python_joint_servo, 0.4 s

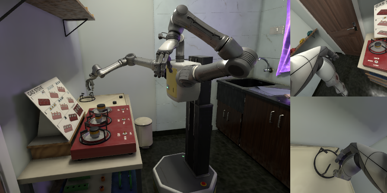R joints 87 72 -102 78 69 -57 80, 761 -566 118, -1 0 -100, 71 -71 -1, 24, tips 15 30 134, 26 70 135, 7 71 135, -11 43 71. L joints 110 120 -62 117 -88 111 -120, 343 480 407, 0 0 -100, -71 -70 0, 104, tips 9 10 133, 25 -112 135, 6 -113 135, -11 -113 131. Torso joints 656. Base. Camera 605 1256 535, -20 -94 -28, -97 23 -4
right.servo_j([1.516, 1.263, -1.777, 1.355, 1.213, -1.001, 1.400])
right.gripper.move(0.024)
right.move_thumb(0.015, 0.030, 0.134)
right.move_index(0.026, 0.070, 0.135)
right.move_middle(0.007, 0.071, 0.135)
right.move_ring(-0.011, 0.043, 0.071)
left.servo_j([1.918, 2.097, -1.088, 2.043, -1.543, 1.937, -2.101])
left.gripper.move(0.104)
left.move_thumb(0.009, 0.010, 0.133)
left.move_index(0.025, -0.112, 0.135)
left.move_middle(0.006, -0.113, 0.135)
left.move_ring(-0.011, -0.113, 0.131)
torso.move(0.656)
base.move(0.000, 0.000, 0.000)

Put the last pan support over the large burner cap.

right.servo_j([1.464, 1.210, -1.787, 1.123, 1.301, -0.919, 1.266])
right.gripper.move(0.025)
right.move_thumb(0.016, 0.030, 0.134)
right.move_ring(-0.011, 0.043, 0.070)
left.servo_j([1.919, 2.095, -1.086, 2.041, -1.543, 1.940, -2.102])
torso.move(0.655)
